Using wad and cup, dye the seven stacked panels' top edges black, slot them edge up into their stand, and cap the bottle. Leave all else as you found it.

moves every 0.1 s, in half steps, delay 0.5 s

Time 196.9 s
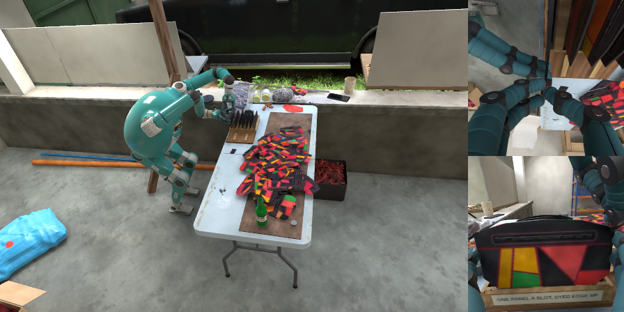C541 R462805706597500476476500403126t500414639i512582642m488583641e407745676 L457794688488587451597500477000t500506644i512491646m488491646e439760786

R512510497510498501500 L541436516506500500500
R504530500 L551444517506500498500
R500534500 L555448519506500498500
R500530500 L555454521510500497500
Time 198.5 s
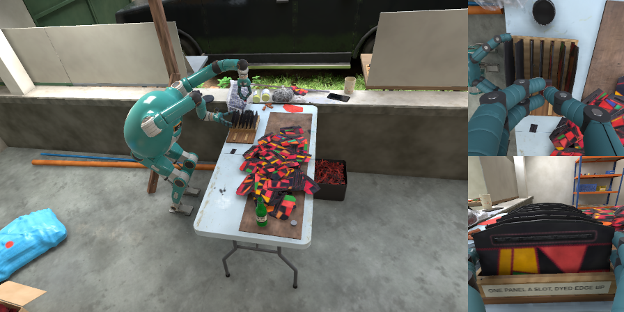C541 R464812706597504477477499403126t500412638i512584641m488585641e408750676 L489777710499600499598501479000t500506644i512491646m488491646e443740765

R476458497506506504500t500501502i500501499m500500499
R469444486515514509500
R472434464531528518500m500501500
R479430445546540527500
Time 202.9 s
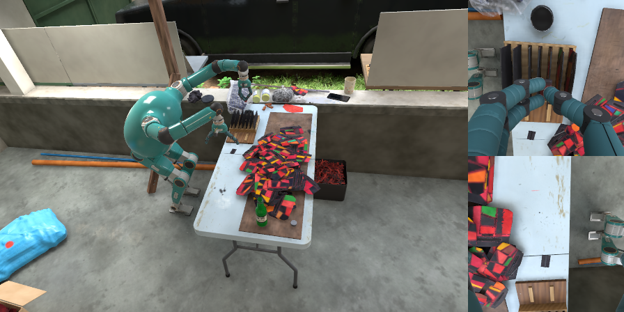C541 R451780596500600500403500524126t500405633i512593634m488594634e385738568 L489777710500600500598500479000t500506644i512491646m488491646e443740765

R487486517526558468500t500512508i500488508m500488508 L550532559
R487486519528564466500t500511506i500488508m500488508 L552536563
R487486521528564466500t500509504i500489505m500489506 L554538563
R485486521528564466500t500508502i500488503m500488504e426502476 L554538563
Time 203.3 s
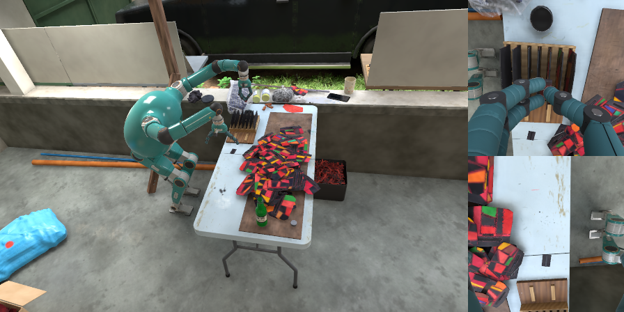C541 R451780596502600501404501528126t500406633i512593634m488593634e383738567 L490778711500600500598500479000t500506644i512491646m488491646e443740766

R485486521530564468500t500506500i500488501m500488501 L550542559
R485486521530564466500i500488500m500487500 L541552548
R487488521528562468500t500503500i500488500m500488500 L530562534
R491490519525552474500t500508500i500488500m500488500 L517570519
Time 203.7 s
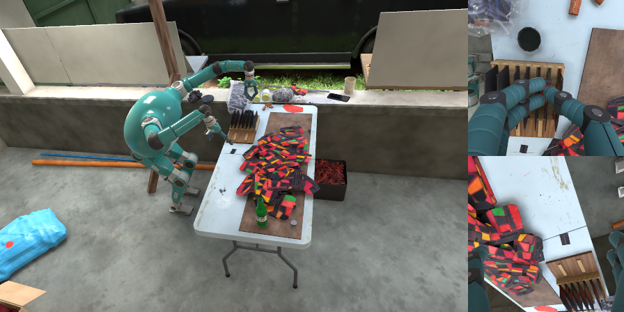C541 R449777600531594513429514570126t500424644i512578645m488579644e366740558 L502785724500600500598500479000t500506644i512491646m488491646e444745768

R495492514517538481500t500510500i500495500m500495500 L506572508
R496496506509520489500t500509500i500495500m500495500 L502572502
Rt500508500i500496500m500495500 L500570500
Rt500506500i500499500m500499500 L500562500
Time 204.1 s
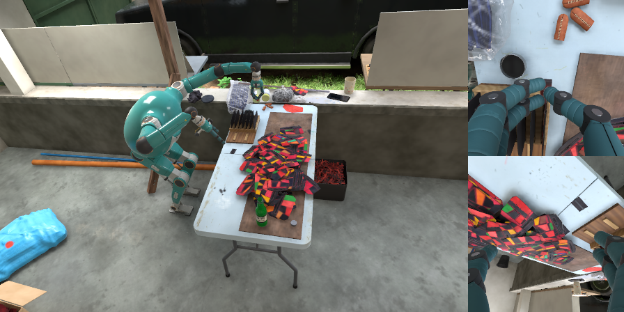C541 R447773605560579509474509596114t500431645i512562647m488563646e353741555 L512796736499600500598500479000t500506644i512491646m488491646e445751768

Rt500504501i500494501m500493501 L500550500
Rt500500499i500499500m500498500 L500538500
Rt500502500i500499500m500499500 L500530500
Rt500508500i500494500m500494500 L500522498
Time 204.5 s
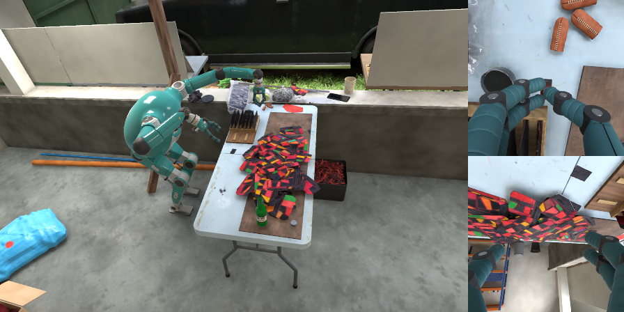C541 R446771607571571502497500600097t500441646i512554647m488555646e352741554 L513810737500600500598500479000t500506644i512491646m488491646e446756769

Rt500502500i500501500m500501500 L500516500
L500508500t500486491i500512494m500511494
Ri500503500 L500502500t500502498i500499498m500499498
Rt500499500 Lt500514501i500490501m500490501
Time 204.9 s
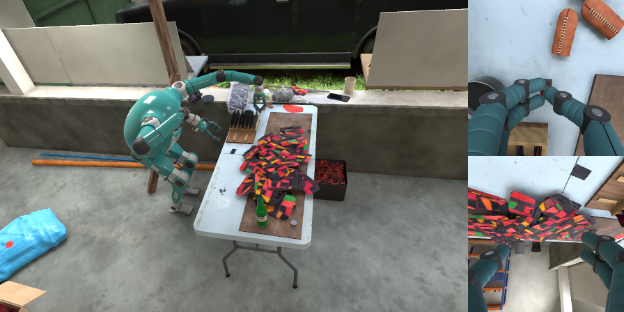C541 R446771607571571502497500600087t500446646i512550647m488549647e352741554 L513822737500600500598500479000t500506644i512491646m488491646e446762771

Lt500516501i500488501m500488501
Lt500513502
Lt500505501
hold
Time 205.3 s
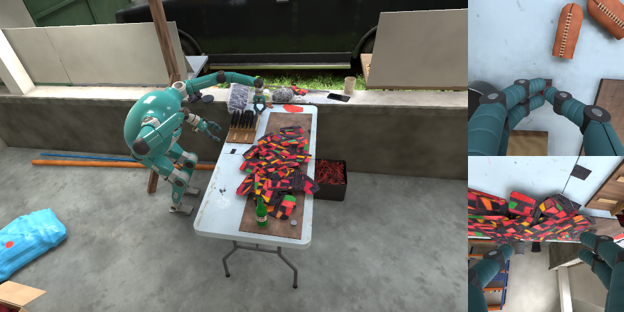C541 R446771607571571502497500600083t500449646i512549647m488549647e352741554 L513825737500600500598500479000t500506644i512491646m488491646e446763771

hold
hold
L500496500
L500480500
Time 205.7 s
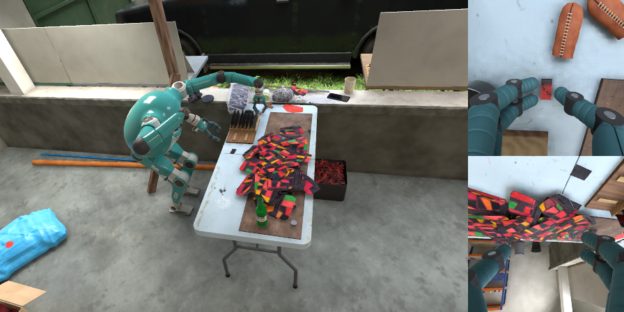C541 R446771607571571502497500600085t500448646i512550647m488550647e352741554 L513825737500600500598500479023t500521645i512481646m488481646e446763771

L500460500
L500438500
L498418500t500505500i500496500m500496500
L490412501502498500500t500513500i500487500m500487500
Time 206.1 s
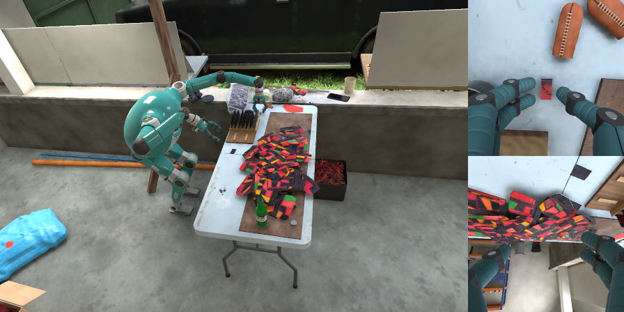C541 R446771607571571502497500600085t500448646i512550647m488550647e352741554 L513825737500600500598500479025t500521646i512480646m488480646e446763771

L476416501500492500500t500520500i500480500m500480500e489452513
L442436501500474502500t500517500i500483500m500483500e471458548
L412458503500460502500
L412472503498460500500
